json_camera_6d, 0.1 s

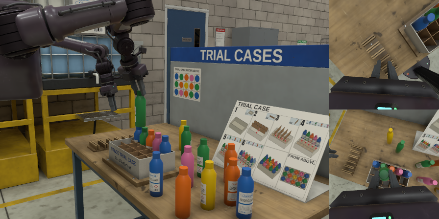R -101 -71 1186, 24 80 54, 84 11 -53, 25. L -253 -5 1449, 20 97 16, -14 19 -97, 18. Base. Camera 1290, 1 -98 -19
{"right": {"position": [-0.101, -0.071, 1.186], "rotation": [0.487, -0.585, 0.649, 0.839, 0.106, -0.534], "gripper": 0.025}, "left": {"position": [-0.253, -0.005, 1.449], "rotation": [0.971, -0.171, -0.170, -0.137, 0.189, -0.972], "gripper": 0.018}, "base": [0.000, 0.000, 0.000]}

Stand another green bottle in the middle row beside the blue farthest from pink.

{"right": {"position": [-0.137, -0.066, 1.221], "rotation": [0.531, -0.581, 0.617, 0.804, 0.117, -0.583], "gripper": 0.020}, "left": {"position": [-0.253, -0.005, 1.449], "rotation": [0.970, -0.172, -0.170, -0.137, 0.188, -0.972], "gripper": 0.018}, "base": [0.000, 0.000, 0.000]}
